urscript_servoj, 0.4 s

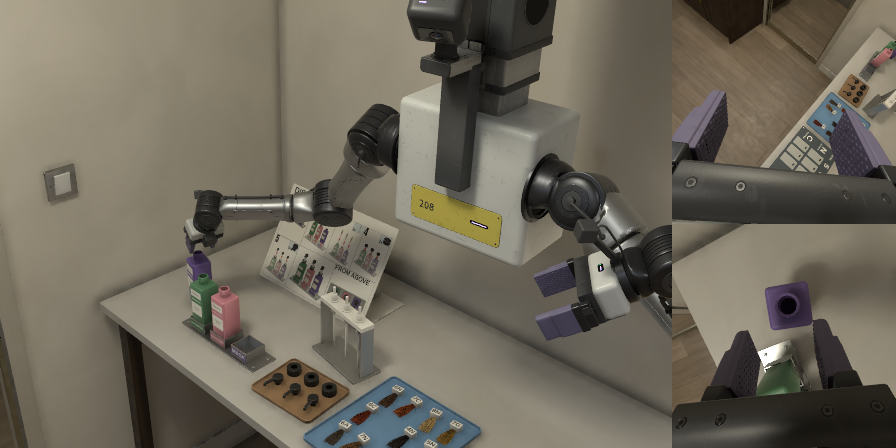R joints -26 33 54 75 12 -69 -120, 73 -819 213, -17 -50 -85, -95 31 0, 50. L joints 21 58 23 125 -70 88 -14, 389 354 687, 43 -75 -51, -86 -51 3, 94. Torso joints 672. Base. Camera 1307 767 1313, -66 -59 -46, -67 75 1
servoj([-0.4516, 0.5797, 0.9499, 1.3026, 0.2177, -1.2110, -2.0868]) # right
rq_move(118) # right
servoj([0.3636, 1.0089, 0.4056, 2.1742, -1.2229, 1.5382, -0.2491]) # left
rq_move(0) # left
set_torso([0.672])
set_base([0.000, 0.000, 0.0000])

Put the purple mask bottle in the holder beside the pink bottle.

servoj([-0.4945, 0.6598, 0.9608, 1.1145, 0.4134, -0.9726, -2.3988]) # right
servoj([0.3669, 1.0107, 0.4031, 2.1735, -1.2226, 1.5372, -0.2479]) # left
set_base([0.000, 0.000, -0.0002])
